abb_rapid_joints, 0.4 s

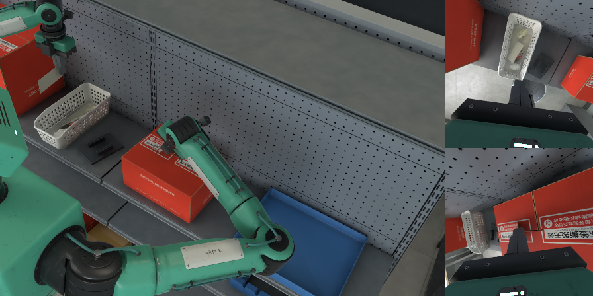R joints 75 39 -70 114 71 -70 80, 590 -53 156, 36 47 -81, -2 -86 -51, 0. L joints 103 58 -83 101 101 -107 52, 561 344 273, 0 0 -100, 12 -99 0, 0. Torso joints 658. Base. Camera -235 -654 1182, 63 32 -71, 53 -84 9
T_ROB_R: MoveAbsJ [74.6,39.3,-70.1,114.4,70.9,-69.6,80.0], vmax, fine, tool0;
T_ROB_R: g_MoveTo 0.0;
T_ROB_L: MoveAbsJ [103.4,57.9,-82.7,100.9,100.7,-106.8,51.6], vmax, fine, tool0;
T_ROB_L: g_MoveTo 0.0;
Set_torso [657.9];
Set_base [0.0,0.0,0.0];

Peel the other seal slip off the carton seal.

T_ROB_R: MoveAbsJ [73.9,39.6,-70.3,114.5,70.3,-69.1,79.7], vmax, fine, tool0;
